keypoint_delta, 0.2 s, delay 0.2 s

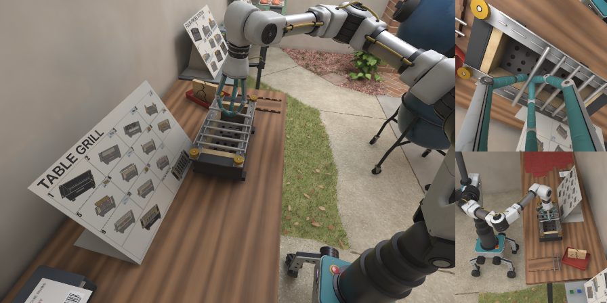R 20 459 660, -8 100 1, -20 0 -98, 5, tips 0 -15 200, 5 4 199, -5 4 199. Base. Camera 1462, 2 70 71, 100 -3 0

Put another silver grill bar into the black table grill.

R498513501510500490512500501t500506498i493494497m506496497 B500500500
